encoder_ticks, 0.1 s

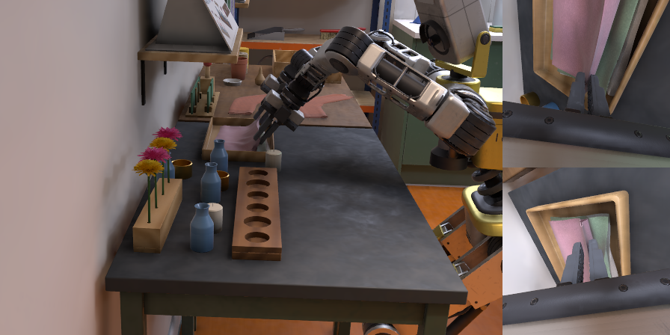R joints 114 60 -115 107 -105 56 -44, 544 -276 849, 58 6 -81, -81 -10 -58, 9. L joints 121 -7 -120 84 -93 64 8, 519 -66 850, 59 7 -81, -80 -9 -59, 7. Torso joints 236. Base. Camera 346 1585 1352, 11 -94 -33, -99 -13 3
3349,2736,739,3266,854,2686,1546,9,3422,1972,682,3008,996,2778,2144,7,236,0,0,2048

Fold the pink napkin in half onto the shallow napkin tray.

3351,2738,738,3272,846,2687,1550,20,3422,1972,682,3008,995,2778,2144,20,236,0,0,2048
